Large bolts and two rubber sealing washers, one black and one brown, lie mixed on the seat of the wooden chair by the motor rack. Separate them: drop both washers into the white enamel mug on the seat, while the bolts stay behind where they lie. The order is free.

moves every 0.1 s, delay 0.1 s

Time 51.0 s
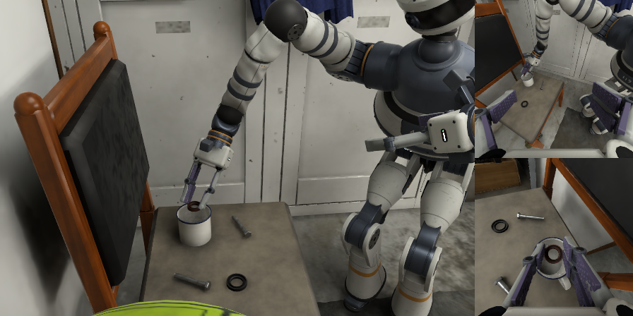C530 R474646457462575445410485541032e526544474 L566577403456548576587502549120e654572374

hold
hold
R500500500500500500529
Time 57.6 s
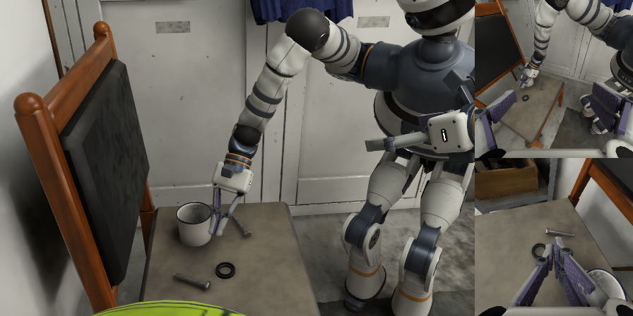C530 R489652432469575441406488533009e536547463 L566577403456548576587502549120e654572374

R511531484500499501540
R508529489500499501519
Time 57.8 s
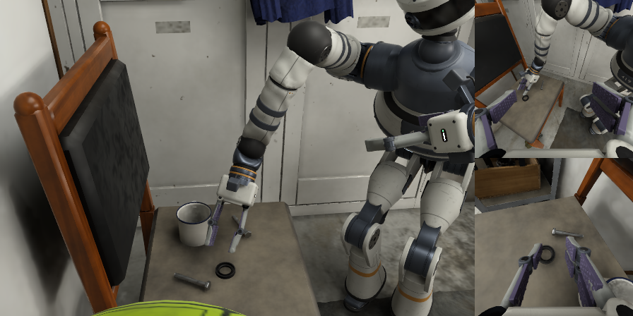C530 R492658428470574440406488532045e537553460 L566577403456548576587502549120e654572374

R505526494
R502522497
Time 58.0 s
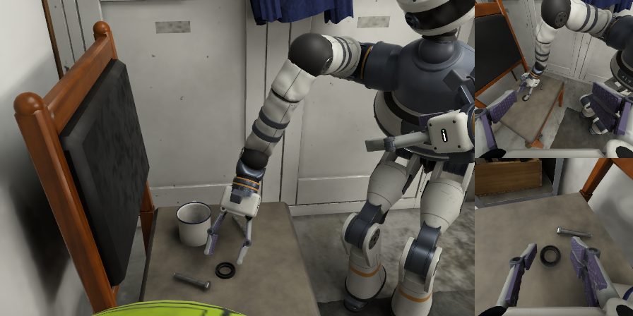C530 R493664426470574440406487531061e538558457 L566577403456548576587502549120e654572374

R501517499
R500512500
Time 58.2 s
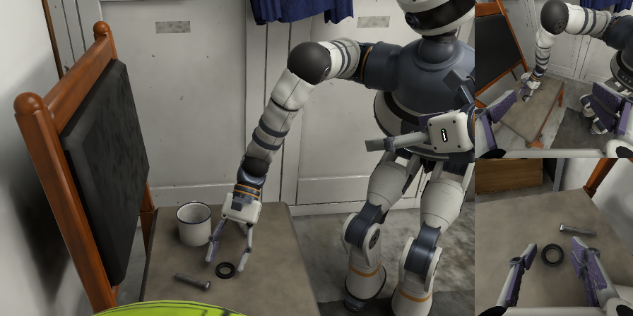C530 R494668426470574440406487531061e537562456 L566577403456548576587502549120e654572374

R500507501
hold
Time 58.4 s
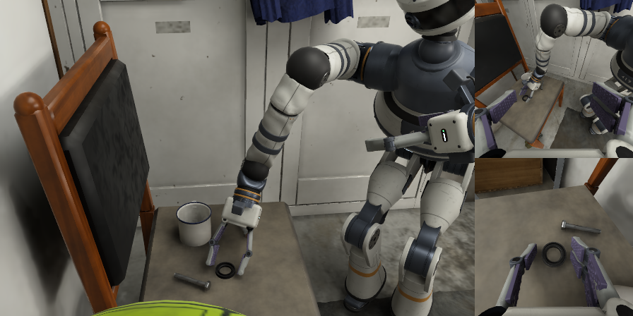C530 R494670426470574440406487531061e537565456 L566577403456548576587502549120e654572374

hold
hold
R500500500500500500460
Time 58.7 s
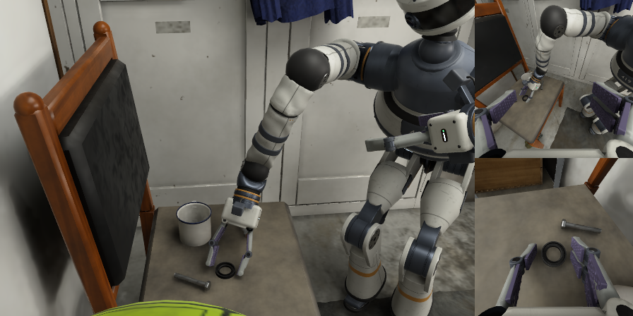C530 R494670426470574440406487531061e537565456 L566577403456548576587502549120e654572374

R500500500500500500460
R500500500500500500460
hold
R500500500500500500460
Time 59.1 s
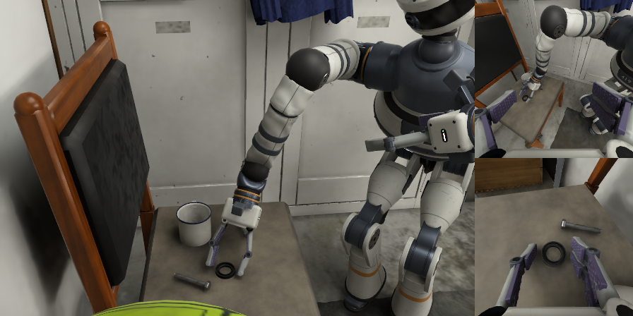C530 R494670426470574440406487531057e537565456 L566577403456548576587502549120e654572374

R500500500500500500460
R500500500500500500490
